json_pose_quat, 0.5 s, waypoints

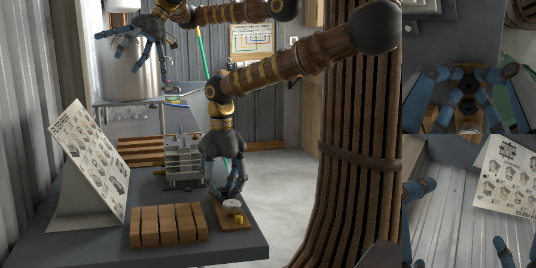R 701 -305 368, 63 -6 -77, 54 75 39, 150, tips 0 -85 179, 146 0 157, 0 85 179, -146 0 157. L 597 145 30, 0 0 -100, -91 -42 0, 32, tips 0 26 178, 26 0 177, 1 -26 178, -26 0 177. Base. Camera 1141 1104 484, -43 -86 -25, -89 46 -4
{"right": {"position": [0.701, -0.305, 0.368], "rotation": [0.326, 0.342, 0.876, 0.093], "gripper": 0.150, "thumb": [0.000, -0.085, 0.179], "index": [0.146, 0.000, 0.157], "middle": [0.000, 0.085, 0.179], "ring": [-0.146, 0.000, 0.157]}, "left": {"position": [0.597, 0.145, 0.030], "rotation": [0.000, -0.841, 0.540, 0.000], "gripper": 0.032, "thumb": [0.000, 0.026, 0.178], "index": [0.026, 0.000, 0.177], "middle": [0.001, -0.026, 0.178], "ring": [-0.026, 0.000, 0.177]}, "base": [0.000, 0.000, 0.000]}

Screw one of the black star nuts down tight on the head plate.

{"right": {"gripper": 0.149, "index": [0.145, 0.000, 0.158], "middle": [0.000, 0.084, 0.179], "ring": [-0.147, 0.000, 0.157]}, "left": {"position": [0.597, 0.145, 0.053], "gripper": 0.017, "thumb": [0.000, 0.013, 0.170], "index": [0.007, 0.000, 0.167], "middle": [0.000, -0.006, 0.167], "ring": [-0.007, 0.000, 0.167]}}
